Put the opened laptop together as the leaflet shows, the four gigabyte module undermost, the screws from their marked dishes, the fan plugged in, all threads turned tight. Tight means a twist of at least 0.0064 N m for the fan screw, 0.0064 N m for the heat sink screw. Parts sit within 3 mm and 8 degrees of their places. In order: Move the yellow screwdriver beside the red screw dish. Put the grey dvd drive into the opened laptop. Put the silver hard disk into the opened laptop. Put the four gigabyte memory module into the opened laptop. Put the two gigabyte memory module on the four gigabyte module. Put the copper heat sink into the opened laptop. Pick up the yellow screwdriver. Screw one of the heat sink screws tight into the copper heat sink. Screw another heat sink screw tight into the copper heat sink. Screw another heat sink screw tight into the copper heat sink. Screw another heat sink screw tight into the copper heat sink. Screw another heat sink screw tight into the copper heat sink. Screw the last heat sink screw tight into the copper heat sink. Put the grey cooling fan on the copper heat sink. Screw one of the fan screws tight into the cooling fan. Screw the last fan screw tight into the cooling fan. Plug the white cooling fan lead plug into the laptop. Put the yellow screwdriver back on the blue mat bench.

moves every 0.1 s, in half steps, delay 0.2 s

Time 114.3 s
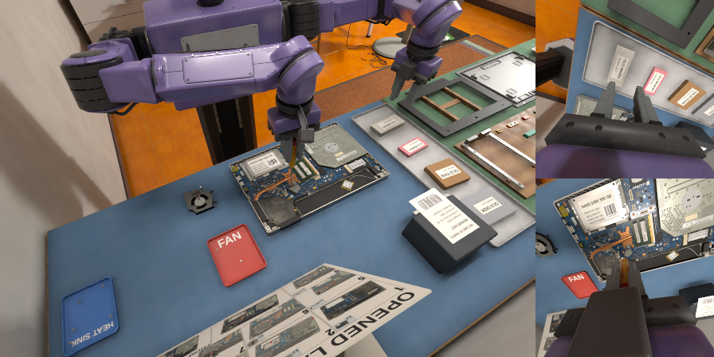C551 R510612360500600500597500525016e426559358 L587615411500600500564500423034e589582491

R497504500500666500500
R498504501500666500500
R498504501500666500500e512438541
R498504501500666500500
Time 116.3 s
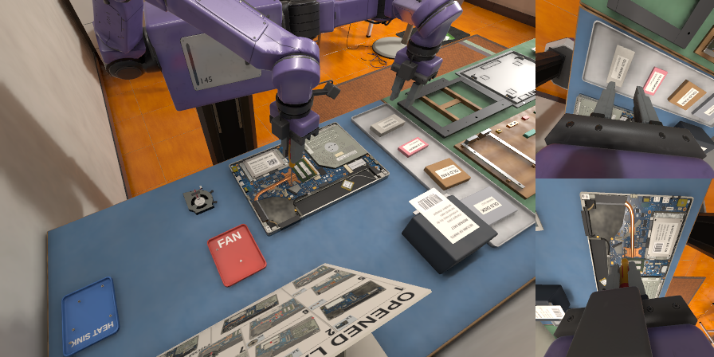C551 R510612360500600500444500583016e438525391 L587615411500600500564500423034e589582491

hold
hold
hold
hold
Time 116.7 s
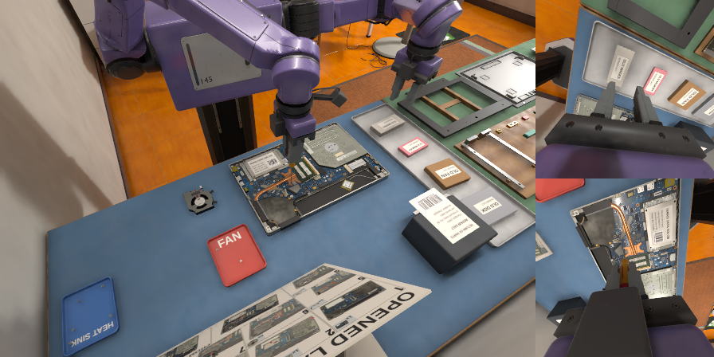C551 R510612360500600500462500593016e439525392 L587615411500600500564500423034e589582491

hold
hold
R498494501500450500500e484504477
R498486501500400500500
R498486501500356500500e462518438
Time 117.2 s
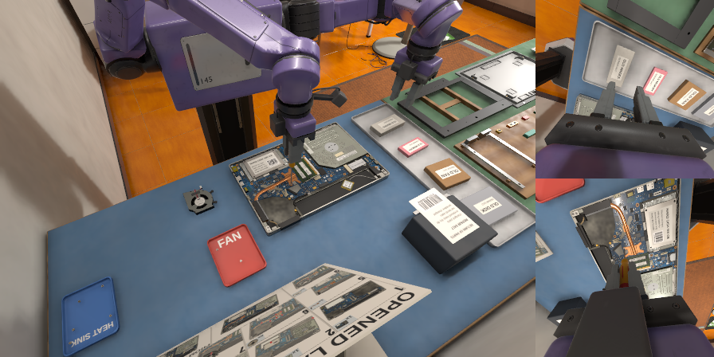C551 R510612360500600500462500593016e439525392 L587615411500600500564500423034e589582491

R498488501500338500500e461526431
R498494501500334500500e464534429
R499496498500332500500
R499498498500332500500
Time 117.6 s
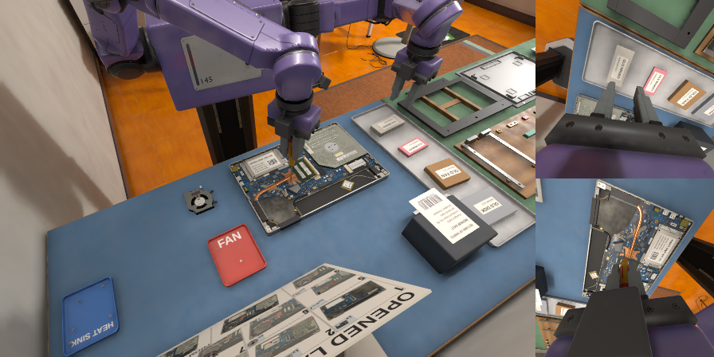C551 R510610361500600500411500546016e434527385 L587615411500600500564500423034e589582491

R499500498500332500500e473550437
R497500500500332500500
R497500500500330500500e479560440
R498500497500330500500
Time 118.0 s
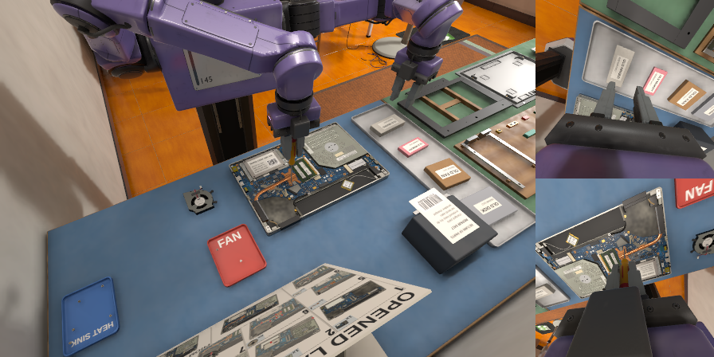C551 R510610361500600500409500459016e430533375 L587615411500600500564500423034e589582491

R499500498500330500500e486566450
R500500497500332500500
R500500497500332500500e492570458
R500500497500332500500
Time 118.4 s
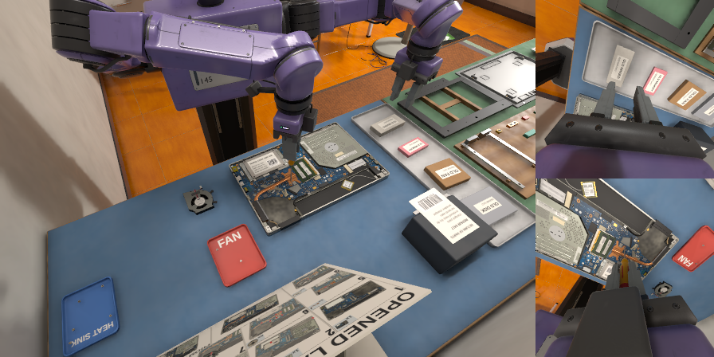C551 R509610360500600500475500403016e426542367 L587615411500600500564500423034e589582491

R500500497500332500500e497570467
R502500499500330500500
R502500499500330500500e501570476
R502500499500330500500
